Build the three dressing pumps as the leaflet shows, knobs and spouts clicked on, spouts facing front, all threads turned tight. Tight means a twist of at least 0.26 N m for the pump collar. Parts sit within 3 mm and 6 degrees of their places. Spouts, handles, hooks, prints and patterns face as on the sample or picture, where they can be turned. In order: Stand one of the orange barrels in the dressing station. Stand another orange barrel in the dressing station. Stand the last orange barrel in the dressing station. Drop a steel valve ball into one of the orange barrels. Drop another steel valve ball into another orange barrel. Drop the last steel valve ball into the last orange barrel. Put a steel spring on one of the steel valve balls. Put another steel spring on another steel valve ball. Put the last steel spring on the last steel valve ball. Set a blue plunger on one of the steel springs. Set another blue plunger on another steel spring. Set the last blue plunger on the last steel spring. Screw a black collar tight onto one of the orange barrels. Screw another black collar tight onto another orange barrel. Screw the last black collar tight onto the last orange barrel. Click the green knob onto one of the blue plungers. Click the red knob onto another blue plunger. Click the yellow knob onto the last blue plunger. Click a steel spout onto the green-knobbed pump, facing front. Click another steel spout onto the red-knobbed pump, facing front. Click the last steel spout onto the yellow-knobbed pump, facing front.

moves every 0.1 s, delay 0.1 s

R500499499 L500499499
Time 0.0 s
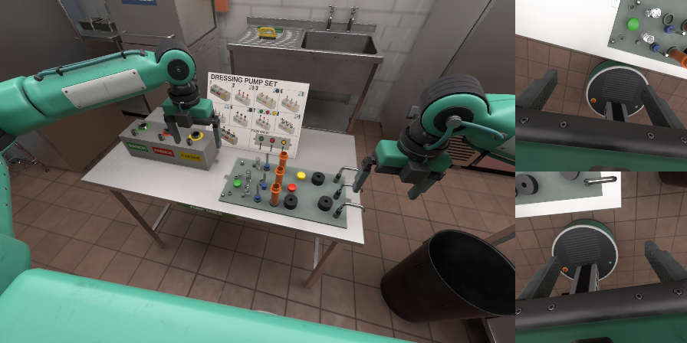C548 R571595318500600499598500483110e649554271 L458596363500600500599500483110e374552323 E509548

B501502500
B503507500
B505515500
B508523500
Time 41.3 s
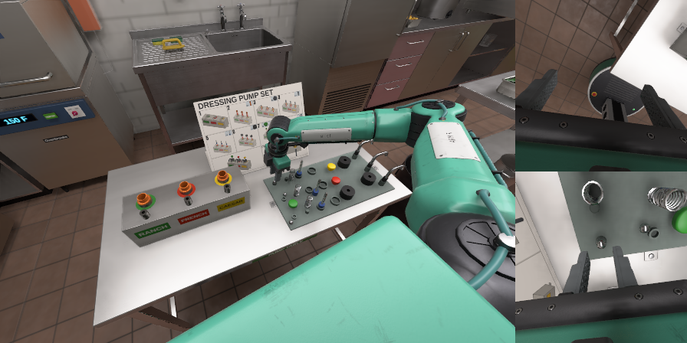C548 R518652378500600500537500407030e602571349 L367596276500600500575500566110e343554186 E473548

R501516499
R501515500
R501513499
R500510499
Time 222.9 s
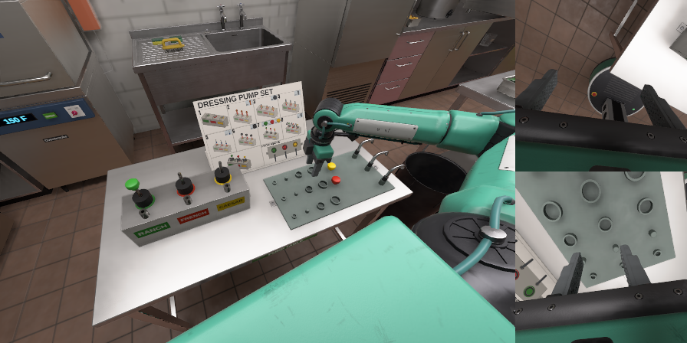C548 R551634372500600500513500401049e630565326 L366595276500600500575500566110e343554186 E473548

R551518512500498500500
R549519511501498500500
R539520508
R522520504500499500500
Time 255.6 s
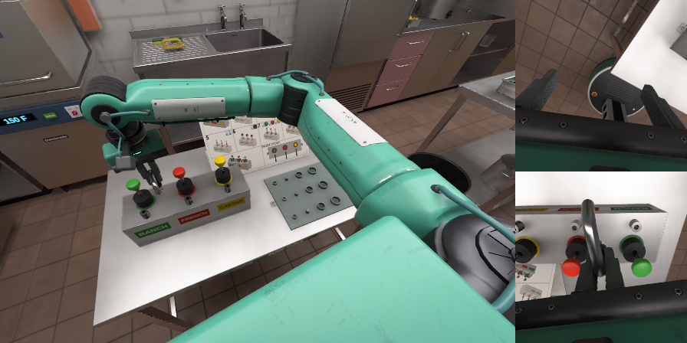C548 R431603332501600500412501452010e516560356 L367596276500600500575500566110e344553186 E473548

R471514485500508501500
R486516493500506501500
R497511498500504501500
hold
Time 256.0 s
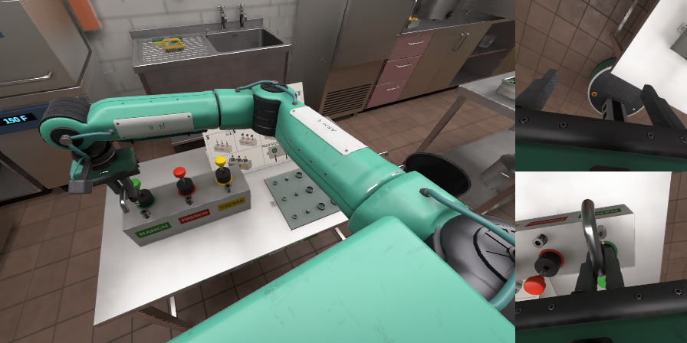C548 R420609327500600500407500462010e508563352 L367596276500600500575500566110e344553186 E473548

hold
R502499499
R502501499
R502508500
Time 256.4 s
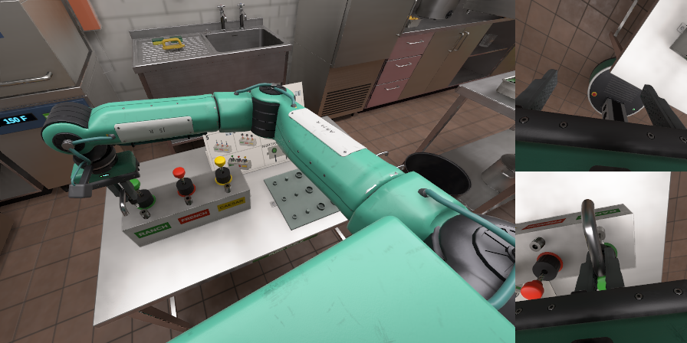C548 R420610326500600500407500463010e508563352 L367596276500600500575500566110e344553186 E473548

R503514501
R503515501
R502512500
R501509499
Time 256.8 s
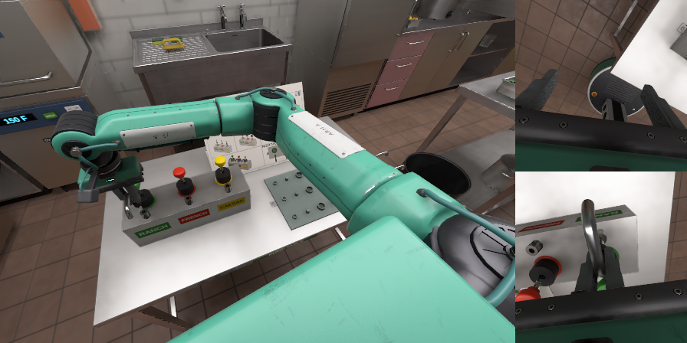C548 R420615327500600500407500463010e509566352 L367596276500600500575500566110e344553186 E473548

R501508499
R502510500
R501514500
R501515500
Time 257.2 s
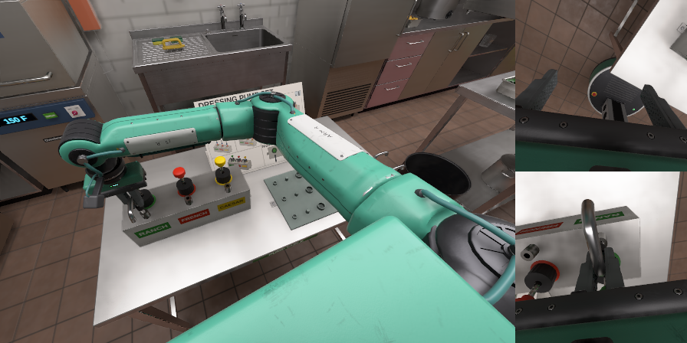C548 R420620327500600500407500463010e509569352 L367596276500600500575500566110e344553186 E473548

R501515499
R501514499
R501519500
R501520500
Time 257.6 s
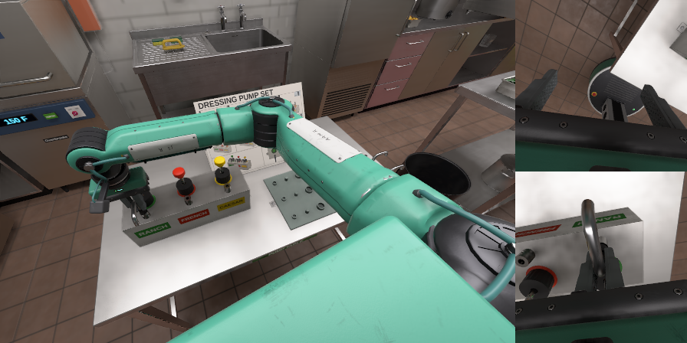C548 R419623327500600500407500463010e508570352 L367596276500600500575500566110e343554187 E473548

R501519500
R501514500
R501507500
R501501500
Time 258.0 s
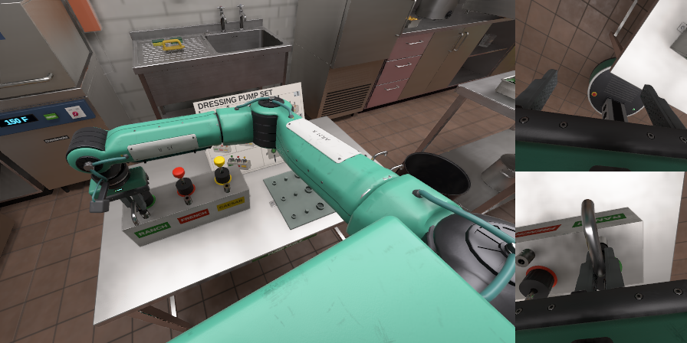C548 R419623327500600500407500463010e508570352 L366596277500600500575500566110e343554187 E473548

R501496500
R501495499
hold
hold
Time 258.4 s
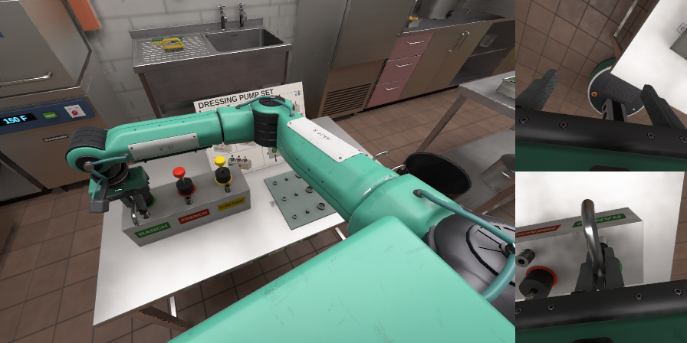C548 R420623327500600500407500463010e509569351 L367596276500600499575500566110e344553186 E473548

hold
R502499499
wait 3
R502499499500500500510
hold
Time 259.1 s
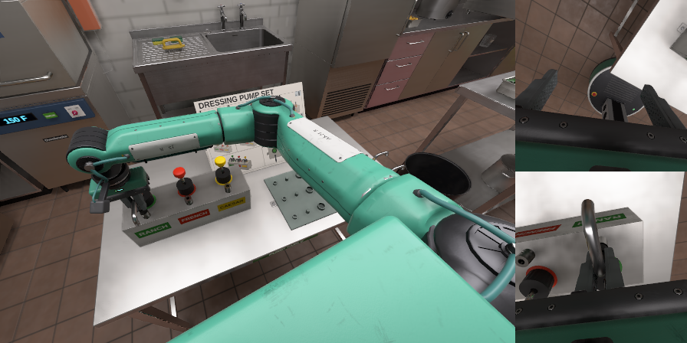C548 R420623327500600500407500463012e509570352 L367596276500600500575500566110e344553186 E473548

R501498499
R501488500
R501475500
R506463502500499500500
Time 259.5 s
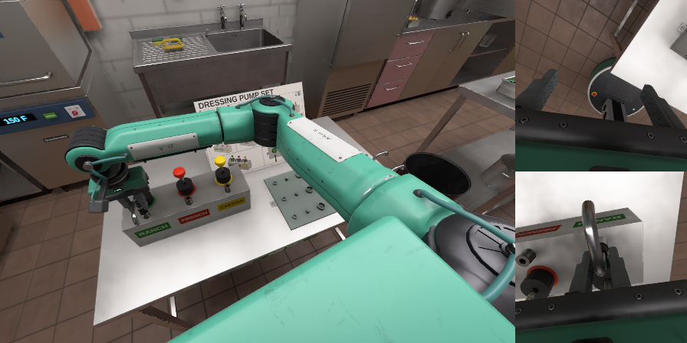C548 R420619327500600500407500463020e509567352 L367596276500600500575500566110e344553186 E473548

R513456504500498500500
R528468509500495500500
R544488515500491500500
R554502519500488500500
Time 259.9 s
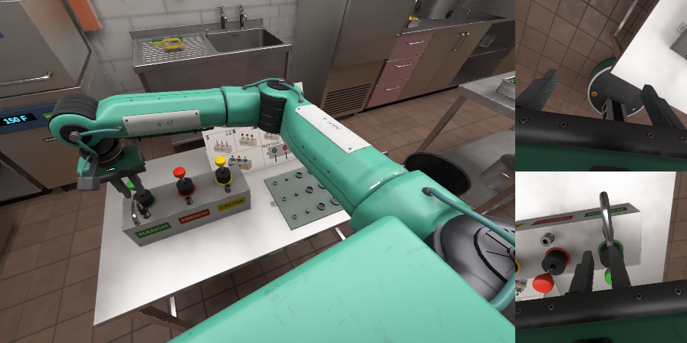C548 R426606329500600501408500460020e514561355 L367596276500600500575500566110e344553186 E473548

R555506520500488500500
R555506519500488500500
R555506518499488500503
R555506518500488500500
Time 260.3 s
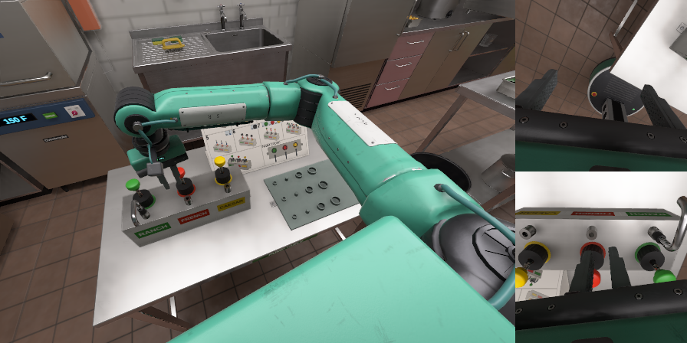C548 R448607337499600501417500445020e536562361 L367596276500600500575500566110e344553186 E473548

R555506519500488500500
R555506520500488500500
R555505520500488500500
R555505519500488500500
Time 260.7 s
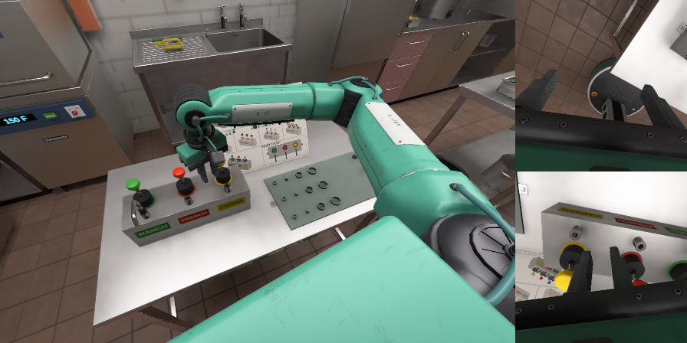C548 R471610344498600500428499431023e562564362 L367596276500600500575500566110e344553186 E473548

R555505519500488500500
R555506519500488500500
R555506519500488500500
R555506519501488500500
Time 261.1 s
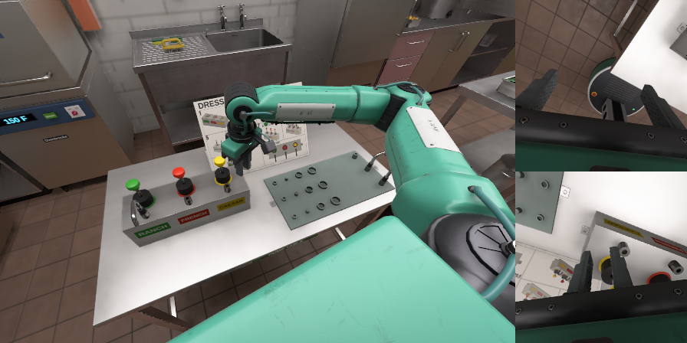C548 R497613353498600500443499418023e593565354 L367596276500600500575500566110e344554186 E473548

R554506519501488500500
R554505519500488500500
R554505519500488500500
R555506519500488500500
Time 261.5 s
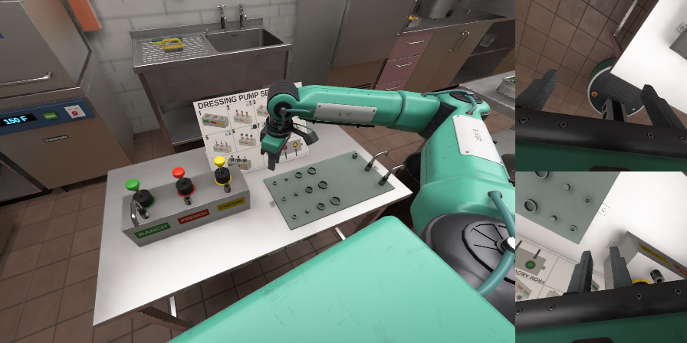C548 R519615361497600500459499409023e614564342 L367596276500600500575500566110e343553186 E473548

R555506519501488500500
R554505519501488500500
R554505519501488500503
R554505519500488500500
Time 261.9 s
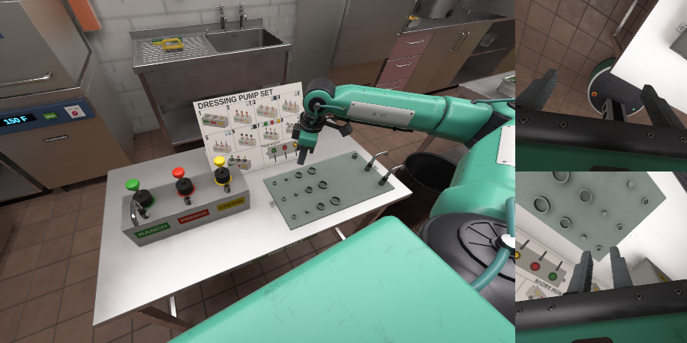C548 R542618369497600500475499403023e629561328 L366596276500600500575500566110e343554186 E473548

R554506518500488500500
R555506519501488500500
R554506519501488500500
R554505518501488499500
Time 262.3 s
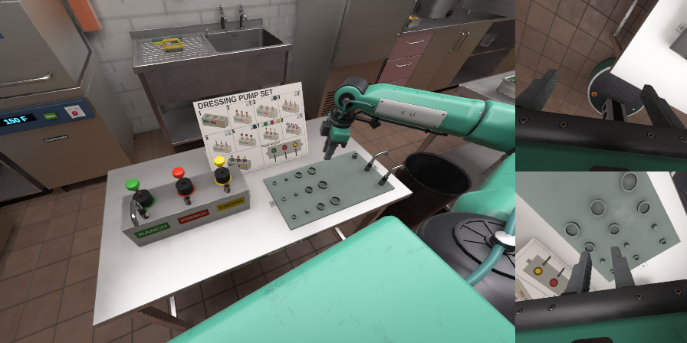C548 R565621377496600499493499400026e638558316 L366596276500600500575500566110e343554186 E473548

R554505518501487499500
R554505518500488500500
R554505518500488500500
R554506518501488500500
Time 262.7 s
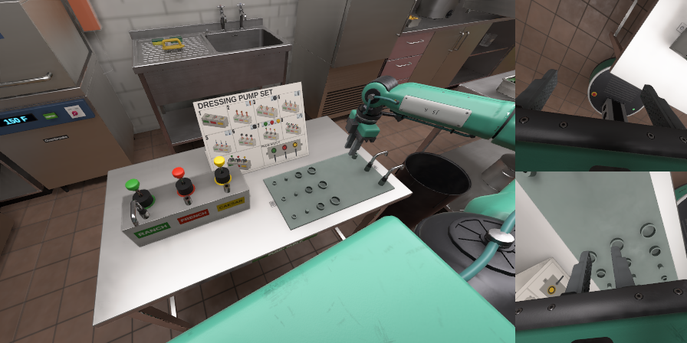C548 R588623385496600499510499401026e641556309 L366596276500600500575500566110e343554186 E473548

R553506518501488500500
R553506518500488500500
R552507517500488499500
R538512513501490499500
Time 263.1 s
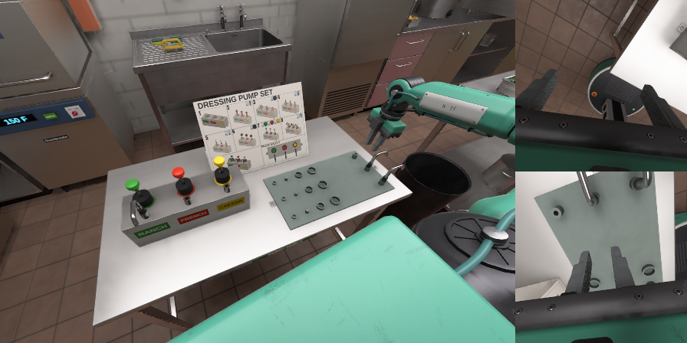C548 R611626393495600498528499404026e642555308 L366596276500600500575500566110e343554186 E473548

R521517506501492499500
R507513501500495500500
hold
R500499499
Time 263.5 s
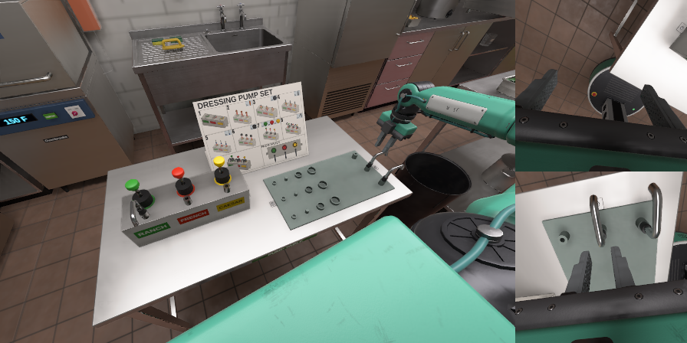C548 R619632396495600498537500407026e641556309 L366596276500600499575500566110e343553186 E473548

hold
R500499499
R499506499
R498515498501501500500
R497522498
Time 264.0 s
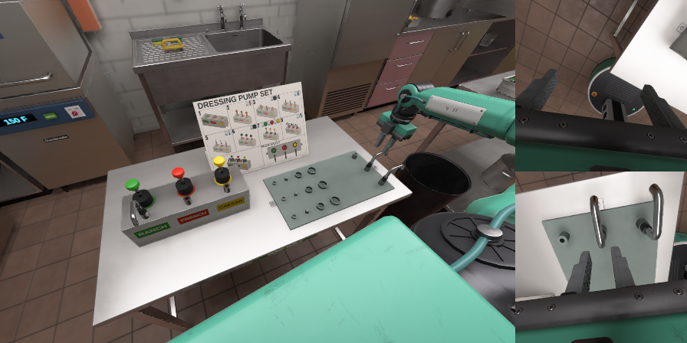C548 R619634396495600498537500407026e641556310 L366596276500600499575500566110e343554186 E473548

R498526498
R499527498
R499523498
R499518498
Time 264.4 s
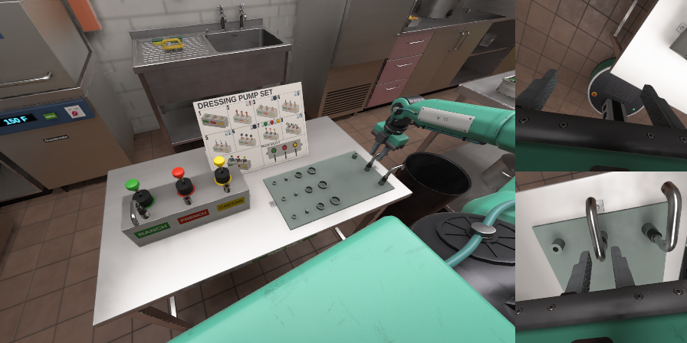C548 R618645396495600498536500407026e640558312 L366596276500600499575500566110e343553186 E473548

R499512499
R499506499
hold
hold
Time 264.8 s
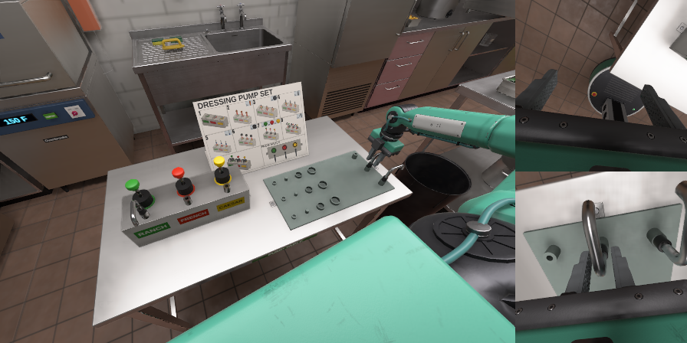C548 R618650396495600499536500407026e639559313 L366596276500600499575500566110e343553186 E473548

R500498499500500500474
hold
R500499499
hold
hold
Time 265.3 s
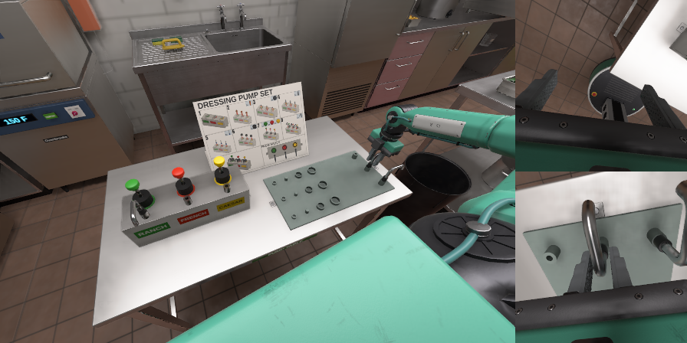C548 R618650396495600498536500407011e639559313 L366596276500600499575500566110e343553186 E473548

hold
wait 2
R500489499
R500478499
R495467497500501500500
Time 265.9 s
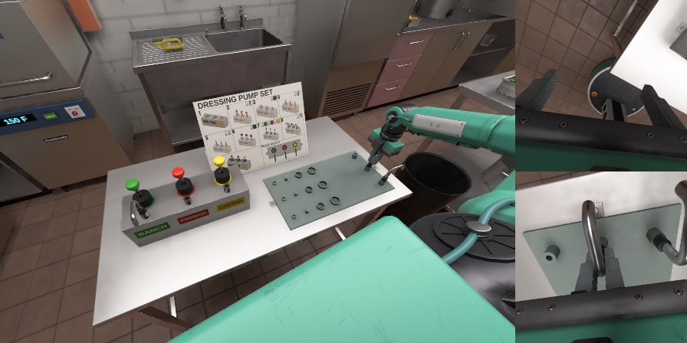C548 R618647395495600498536500407010e640558312 L366596276500600499575500566110e343553186 E473548

R486465494500503500500
R470472489500507500500
R456483484500511500500
R448488482500513500500
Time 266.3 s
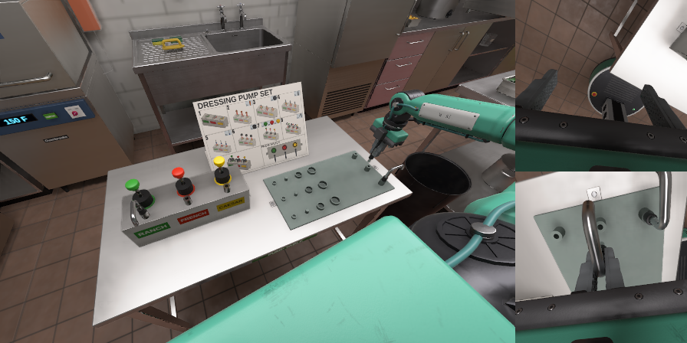C548 R609635393496600499529500404010e641556309 L366596276500600499575500566110e343554186 E473548

R448489481499514500500
R448489481499514500500
R448489481500513500500
R448489481500513500500
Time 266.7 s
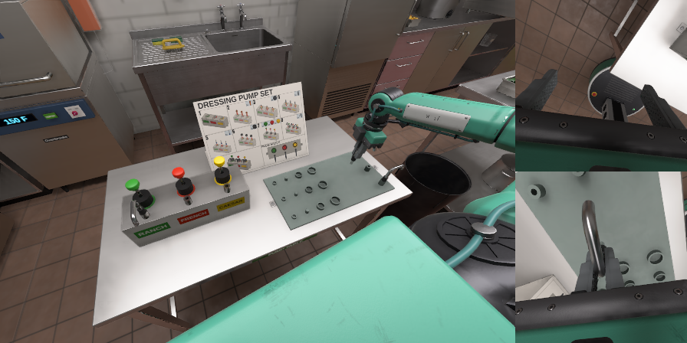C548 R587631385497600499510500400010e640557312 L366596276500600499575500566110e343553186 E473548

R449489481499514500500
R447489481499514501500
R448489481500513500500
R449489480500513500500e482508525
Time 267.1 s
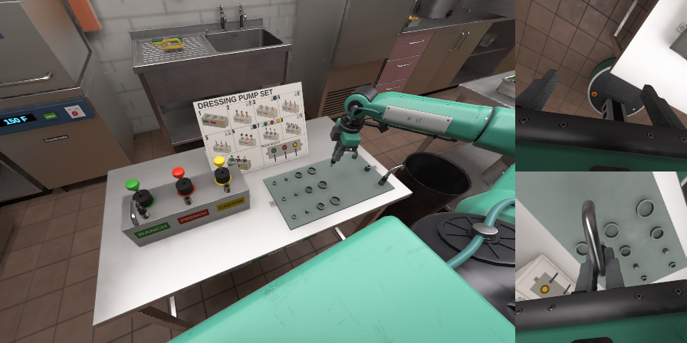C548 R565627378497600500490499401010e635561319 L366596276500600499575500566110e343553186 E473548

R449489480500514500500
R448489481500514500500
R448490481499513500500
R448489481499513500500
